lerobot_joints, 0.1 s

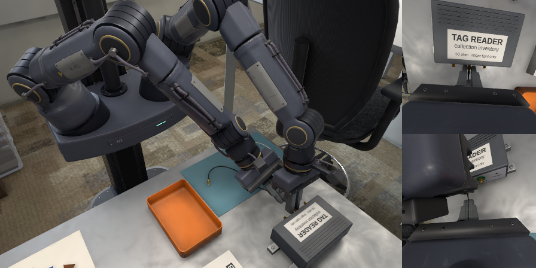R joints -37 74 -3 80 68 -18 146, 576 182 41, 62 31 -73, 0 -92 -39, 1. L joints -21 63 -39 76 28 41 162, 615 184 45, 18 -7 -98, 0 -100 7, 9. Torso joints 534. Base. Camera 835 -236 662, -62 42 -66, 58 82 -2
{"right_j1.pos": -37.4, "right_j2.pos": 73.6, "right_j3.pos": -3.1, "right_j4.pos": 80.4, "right_j5.pos": 68.4, "right_j6.pos": -18.4, "right_j7.pos": 146.2, "right_grip.pos": 1, "left_j1.pos": -21.3, "left_j2.pos": 62.9, "left_j3.pos": -39.2, "left_j4.pos": 75.7, "left_j5.pos": 28.1, "left_j6.pos": 40.7, "left_j7.pos": 161.9, "left_grip.pos": 8, "t1.pos": 534.4, "forward.pos": 0.0, "left.pos": 0.0, "turn_left.pos": 0.0}

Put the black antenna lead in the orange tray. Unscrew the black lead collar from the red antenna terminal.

{"right_j1.pos": -37.5, "right_j2.pos": 73.6, "right_j3.pos": -3.1, "right_j4.pos": 80.4, "right_j5.pos": 68.5, "right_j6.pos": -18.4, "right_j7.pos": 146.2, "right_grip.pos": 0, "left_j1.pos": -21.3, "left_j2.pos": 62.9, "left_j3.pos": -39.2, "left_j4.pos": 75.7, "left_j5.pos": 28.2, "left_j6.pos": 40.7, "left_j7.pos": 161.9, "left_grip.pos": 0, "t1.pos": 534.4, "forward.pos": 0.0, "left.pos": -0.1, "turn_left.pos": 0.0}
